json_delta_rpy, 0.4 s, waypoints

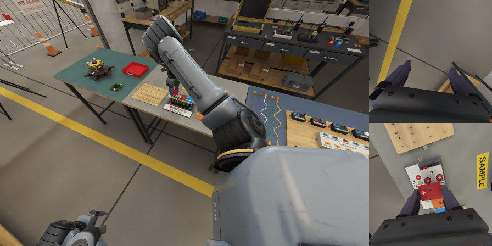R 291 -742 130, 0 0 -100, -43 -90 0, 53. L 534 30 20, 0 0 -100, 0 100 0, 94. Base. Head -85 55. Camera 166 -72 716, 5 -57 -82, -100 -8 0

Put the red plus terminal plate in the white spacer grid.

{"right": {"position": {"x": 21.9, "y": -22.3, "z": -14.0}, "rotation": {"roll": -0.1, "pitch": -0.4, "yaw": 5.4}, "grip": 0.46}, "left": {"position": {"x": -0.3, "y": 0.3, "z": 0.6}}, "base": {"forward": 0.2, "left": 0.1, "turn_left": 0.0}, "head": {"pan": 0.1, "tilt": 0.0}}
